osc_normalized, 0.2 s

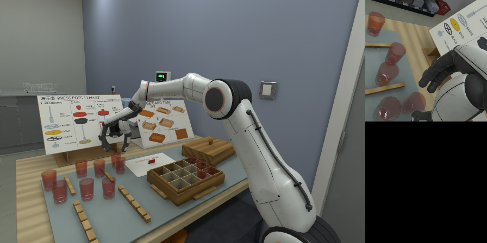R 779 79 955, 0 0 -100, 72 69 0, 49, tips 21 31 177, 34 101 178, 9 102 178, -14 57 94, -30 55 85. Base. Camera 4 405 1278, 71 -66 -23, -67 -74 6

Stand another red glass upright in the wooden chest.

[0.000, 0.000, -0.040, 0.000, 0.000, 0.000, 0.27, 0.000, 0.000, 0.000, 0.000, 0.000, 0.000, 0.000, 0.000, 0.000, 0.000, 0.000, 0.000, 0.000, 0.000, 0.000, 0.000, 0.000, 0.000]
